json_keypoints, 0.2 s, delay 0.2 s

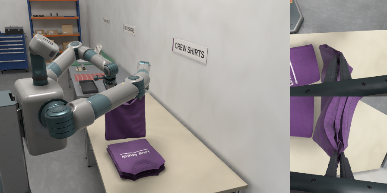R 725 267 1141, 13 41 -90, 12 90 43, 9. L 498 298 1141, 6 42 -91, 13 90 42, 8. Base. Camera -151 -1233 1750, 49 81 -33, 86 -52 1
{"right": {"points": [708.5, 218.1, 1248.8, 722.8, 254.5, 1134.4, 726.3, 280.2, 1146.6]}, "left": {"points": [491.4, 248.4, 1249.9, 499.9, 310.9, 1146.8, 496.5, 286.1, 1135.2]}, "base": [0.0, 0.0, 0.000]}

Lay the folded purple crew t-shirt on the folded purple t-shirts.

{"right": {"points": [709.4, 220.2, 1248.0, 723.9, 258.4, 1134.5, 726.9, 280.6, 1145.1]}, "left": {"points": [492.2, 250.5, 1249.2, 500.6, 312.5, 1145.9, 497.3, 288.4, 1134.7]}, "base": [-5.1, -11.3, 0.000]}
